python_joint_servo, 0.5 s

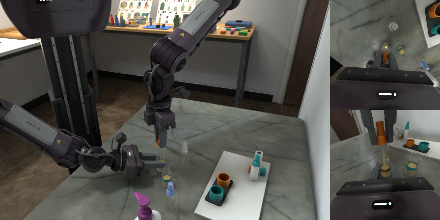R joints 33 8 -119 57 32 17 -128, 321 181 35, 22 94 -26, 97 -23 0, 27. L joints 73 47 -115 114 -59 -25 60, 322 185 114, 0 1 -100, 100 -5 0, 20. Torso joints 864. Base. Camera 898 -110 573, -77 42 -47, 48 88 -1
right.servo_j([0.577, 0.141, -2.074, 0.994, 0.563, 0.293, -2.236])
right.gripper.move(0.027)
left.servo_j([1.278, 0.824, -2.014, 1.993, -1.035, -0.442, 1.044])
left.gripper.move(0.020)
torso.move(0.864)
base.move(0.000, 0.000, 0.000)

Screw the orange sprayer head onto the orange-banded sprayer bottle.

right.servo_j([0.576, 0.139, -2.074, 0.990, 0.562, 0.294, -2.236])
right.gripper.move(0.017)
left.servo_j([1.231, 0.802, -2.027, 1.932, -0.976, -0.459, 0.997])
left.gripper.move(0.010)
